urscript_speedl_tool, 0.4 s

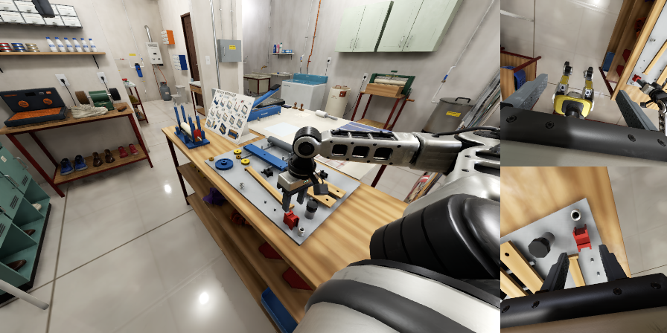R 132 383 359, -1 100 2, -86 0 -51, 49. L -245 -41 180, 0 100 0, 77 0 64, 110. Base. Head -40 34. Camera 490, 0 56 83, 100 0 0

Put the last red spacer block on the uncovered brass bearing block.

speedl(in_tool([0.009, -0.004, 0.006, 0.00, 0.03, -0.08]), a=5) # right
rq_move(142) # right
speedl(in_tool([0.000, 0.000, 0.000, 0.00, 0.00, 0.00]), a=5) # left
rq_move(0) # left
set_base([0.000, 0.000, 0.000])
set_head([0.00, 0.00])
